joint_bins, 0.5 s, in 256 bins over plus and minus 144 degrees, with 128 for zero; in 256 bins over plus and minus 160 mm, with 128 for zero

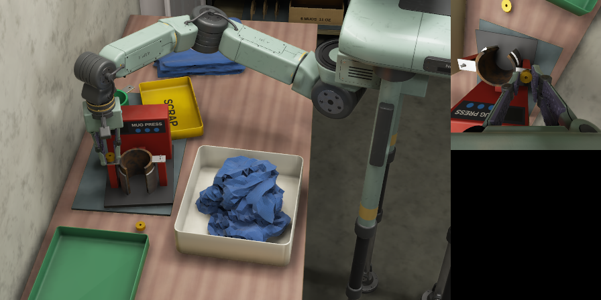R joints 11 103 -80 81 -78 101 -47, 717 289 131, 0 0 -100, 88 48 0, 21. Torso joints 499. Base. Camera 31 1442 1354, 24 -69 -68, -95 -30 -2

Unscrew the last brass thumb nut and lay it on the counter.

128 127 129 128 127 129 72 37 128 128 128 128
